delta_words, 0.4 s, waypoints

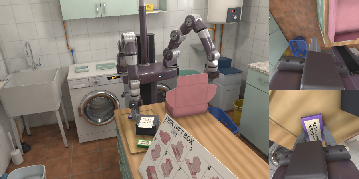R -33 724 1252, 0 100 0, -33 0 -94, 56. L 492 610 1396, 0 100 1, -99 0 12, 0. Base. Camera 746, -2 39 92, 100 6 0

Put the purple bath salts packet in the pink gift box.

R right 4 up 83 away 3 cw 1 close 3 L right 0 open 1 B500500500
